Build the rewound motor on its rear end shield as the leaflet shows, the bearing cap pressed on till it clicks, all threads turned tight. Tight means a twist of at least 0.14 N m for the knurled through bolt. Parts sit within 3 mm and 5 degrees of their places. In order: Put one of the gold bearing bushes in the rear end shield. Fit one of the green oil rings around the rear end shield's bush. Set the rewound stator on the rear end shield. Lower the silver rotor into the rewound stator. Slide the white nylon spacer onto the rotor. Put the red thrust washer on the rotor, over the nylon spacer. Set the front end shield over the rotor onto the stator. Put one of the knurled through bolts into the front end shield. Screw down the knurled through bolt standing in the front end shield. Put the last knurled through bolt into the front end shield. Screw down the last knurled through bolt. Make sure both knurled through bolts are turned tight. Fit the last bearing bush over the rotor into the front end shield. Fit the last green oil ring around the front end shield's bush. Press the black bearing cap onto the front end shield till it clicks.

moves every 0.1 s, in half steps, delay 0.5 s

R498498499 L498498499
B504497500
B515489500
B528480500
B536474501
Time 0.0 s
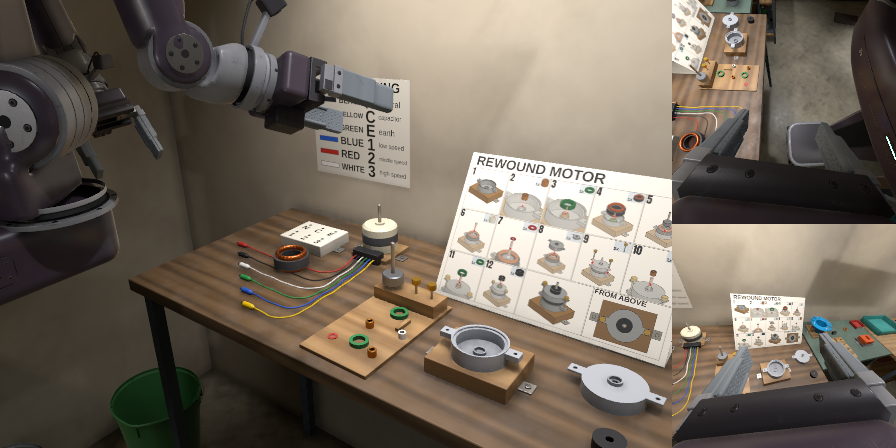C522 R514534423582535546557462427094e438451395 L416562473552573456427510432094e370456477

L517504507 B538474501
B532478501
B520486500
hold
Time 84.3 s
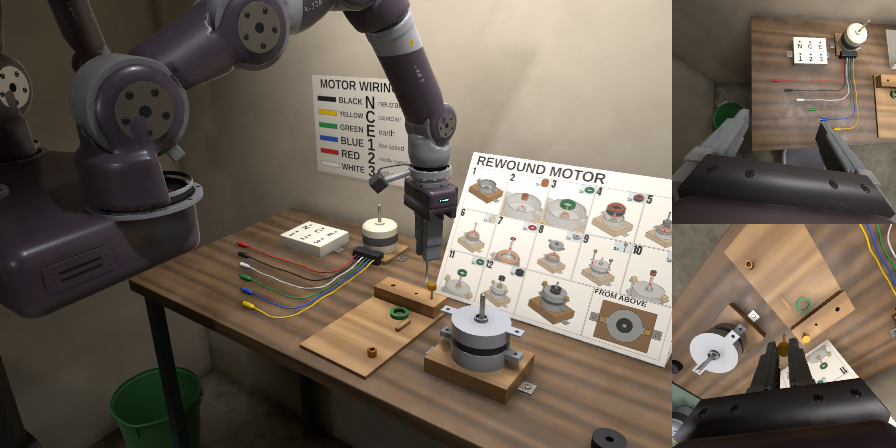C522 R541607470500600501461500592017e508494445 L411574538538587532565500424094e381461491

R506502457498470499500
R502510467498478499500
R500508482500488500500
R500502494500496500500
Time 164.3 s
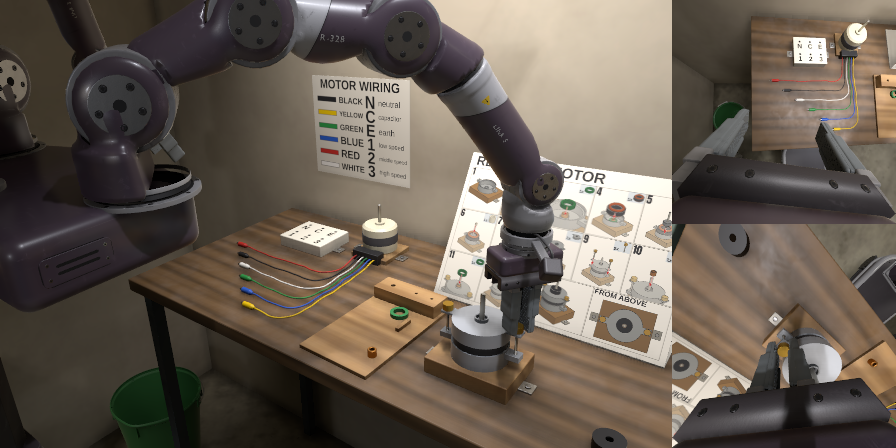C522 R569619431500600500400500495016e522512419 L411574537538587533565500424094e381461492

R500498500498610499500
R500498500500610500500
R500498500500608500500
R500498500498608499500
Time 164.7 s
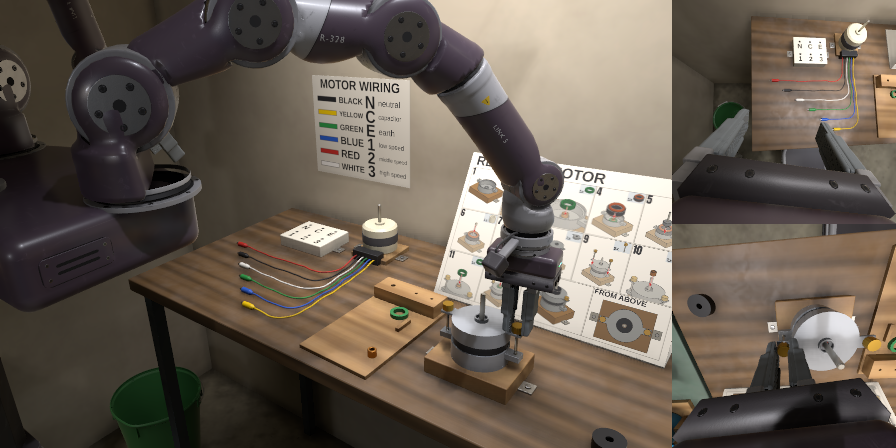C522 R569619431500600500427500568016e522512419 L411574537538587533565500424094e381461492

R500498500498608499500
R500498500498610499500
R500498500498608499500
R500500500498608499500
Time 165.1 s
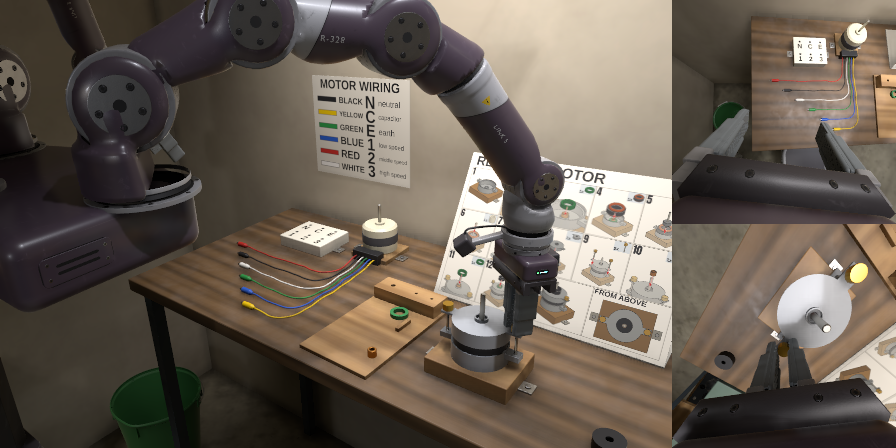C522 R569619431500600500499500600016e522513419 L411574537538587533565500424094e381461492

R500500500498608499500
R500500500498608499500
R498500499498608499500
R498500499500610500500
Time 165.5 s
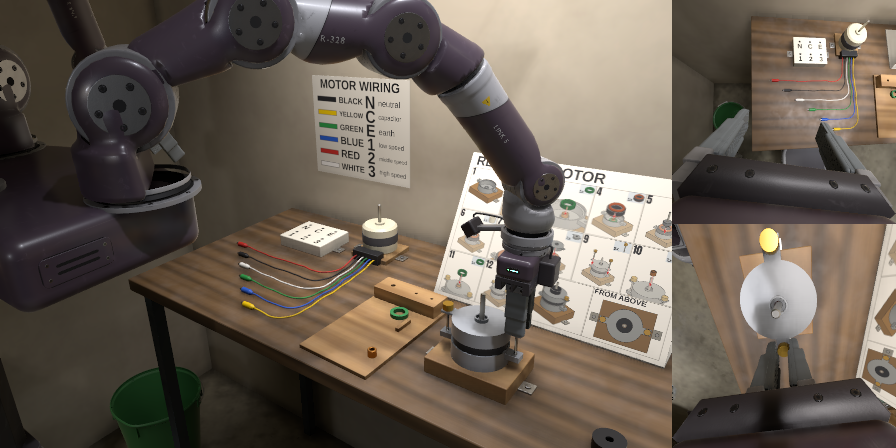C522 R569619431500600500571500570016e522513419 L411574537538587533565500424094e381461492

R498500499501602498500
R498500499501564498500
hold
hold
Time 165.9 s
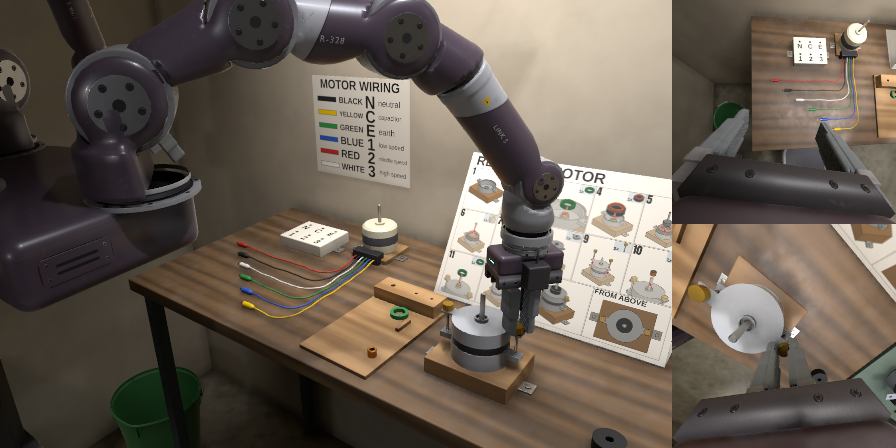C522 R569619431500600499600500498016e522513420 L411574537538587533565500424094e381461492

R498500499500500500500
hold
hold
R498500499500456500510
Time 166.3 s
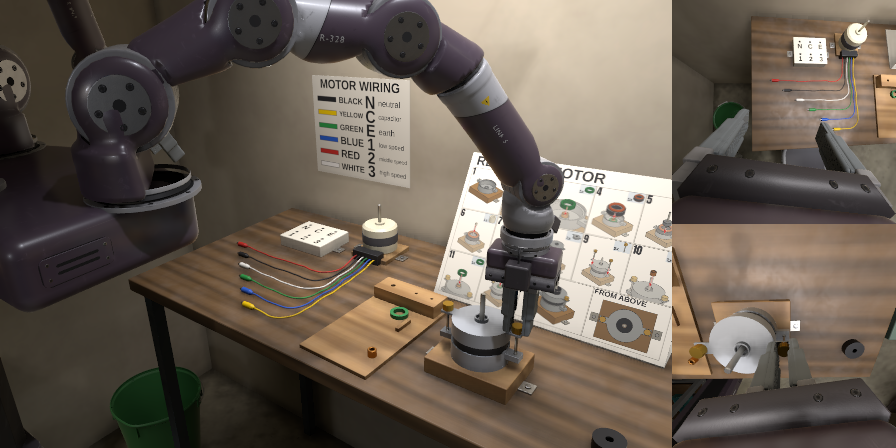C522 R569620431500600500587500451016e522512419 L411574537538587533565500424094e381461492

R498500499500412500507
R498498499500396500500
R497496500500396500500
R497496500500394500500
R497496500500394500500
R497498500502396501500
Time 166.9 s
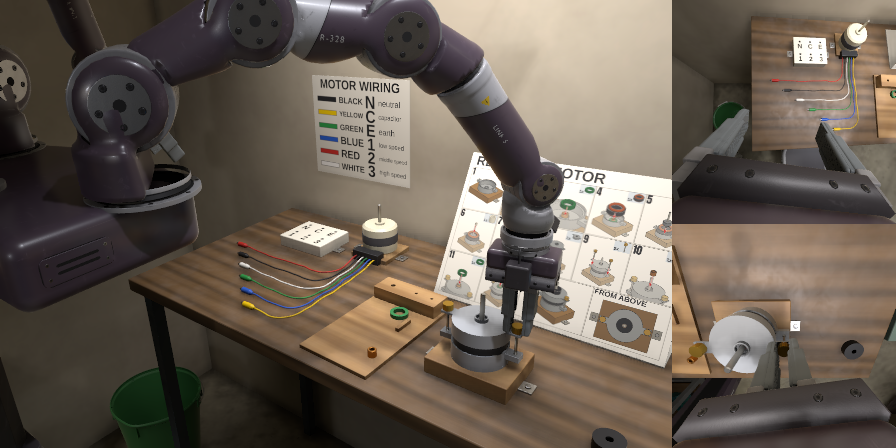C522 R569620431500600500595500470026e522513419 L411574537538587533565500424094e381461492

R497498500502396501500
R498498499500396500500
R498498499500396500500
R497498500502396501500
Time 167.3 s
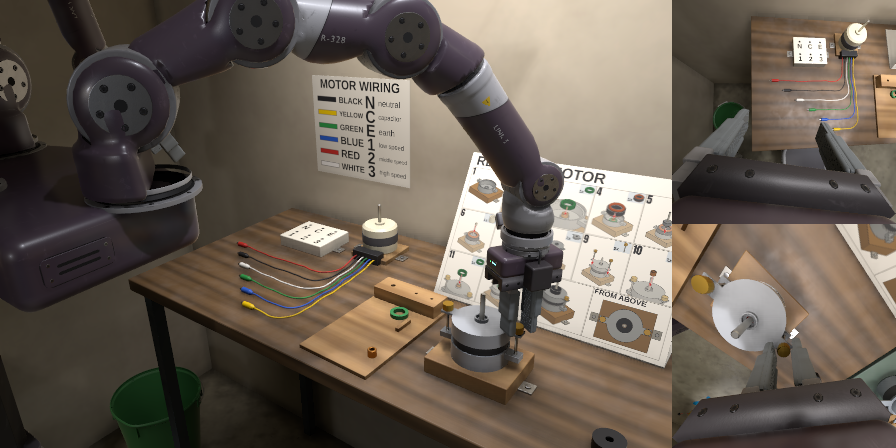C522 R570620431500600500593500537023e522512419 L411574537538587533565500424094e381461491

R497498500502396501500
R497498497501396498500
R497498497501394498500
R497496500500394500500
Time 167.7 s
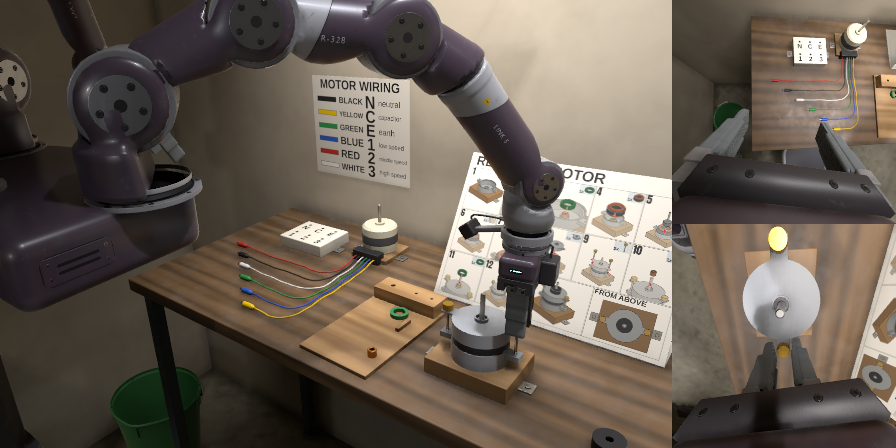C522 R570620431500600500532500595023e522513420 L411574537538587533565500424094e381461491

R499496502500396500500
R498498499500396500500
R498498499500410500476
R498498499500482500500
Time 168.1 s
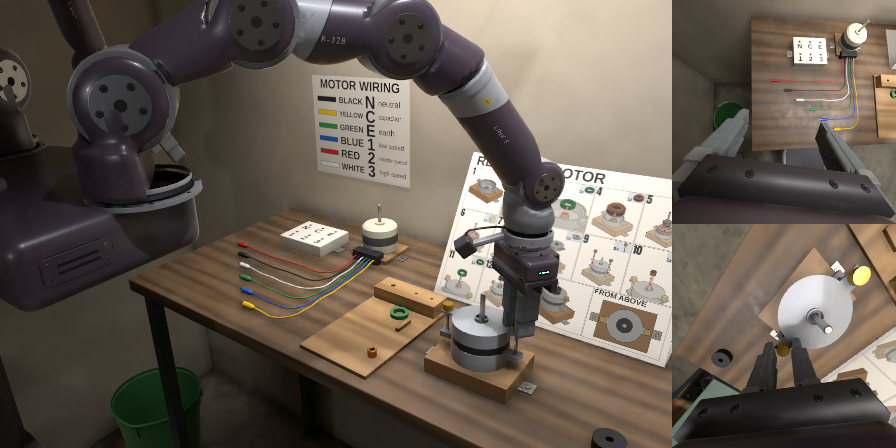C522 R569620431500600500456500590023e522512419 L411574537538587533565500424094e381461491

R498498499500558500500
R498498499500598500500
R498498499498606499500
R498496499498606499500
